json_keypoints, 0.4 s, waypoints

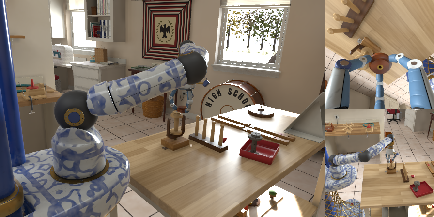R 585 48 209, 0 0 -100, -100 -9 0, 47, tips 0 -30 146, 28 16 146, -28 16 146. Base. Camera -257 -593 518, 71 64 -29, 68 -73 4
{"arm": {"points": [585.1, 47.5, 328.9, 618.5, 50.6, 208.9, 551.3, 44.9, 209.0], "thumb": [0.0, -30.5, 145.8], "index": [27.8, 16.3, 145.9], "middle": [-28.0, 16.5, 145.7]}, "base": [0.0, 0.0, 0.000]}

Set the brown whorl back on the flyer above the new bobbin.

{"arm": {"points": [608.8, 91.2, 357.7, 633.6, 101.0, 237.8, 584.9, 81.5, 237.6], "thumb": [0.0, -4.2, 134.1], "index": [-4.8, -2.7, 127.3], "middle": [3.7, -2.4, 128.0]}, "base": [-0.1, -0.1, 0.000]}
